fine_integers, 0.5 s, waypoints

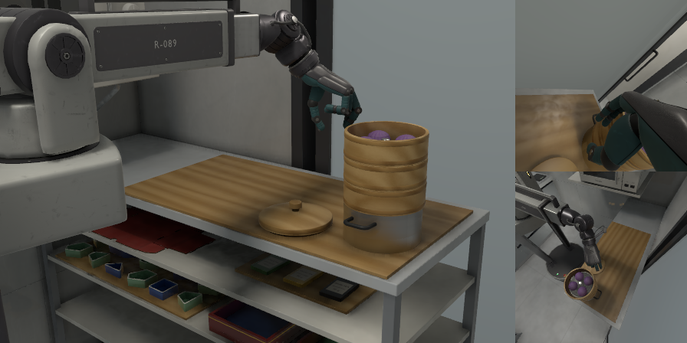R 683 68 222, 5 1 -100, 80 -60 3, 39, tips 15 21 122, 24 74 123, 6 74 123, -8 31 78, -18 32 70. Base. Camera -195 -826 523, 57 76 -31, 79 -61 -2
68300,6782,22225,28018,13956,720,3863,1505,2053,12179,2363,7415,12283,619,7417,12261,-850,3114,7827,-1817,3245,7039,0,0,0

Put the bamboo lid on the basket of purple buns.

60448,9495,14462,28375,13393,150,3858,1510,1995,12175,2366,7400,12284,621,7402,12264,-853,3087,7802,-1798,3219,7092,4,5,0
